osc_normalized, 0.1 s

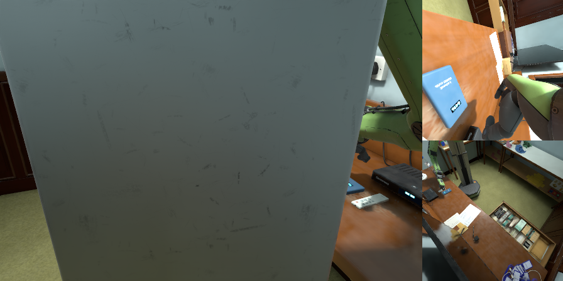R 438 -487 827, 23 -63 -74, 94 33 0, 27, tips 16 18 106, 16 76 107, 6 44 74, -10 40 66. Base. Camera -343 5 1226, 92 -7 -39, -7 -100 0

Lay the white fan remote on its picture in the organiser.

[0.000, 0.000, 0.000, 0.000, 0.000, 0.000, 0.44, 0.000, 0.000, 0.000, 0.000, 0.000, 0.000, 0.000, 0.000, 0.000, 0.000, 0.000, 0.000, -0.105, 0.000, -0.010]
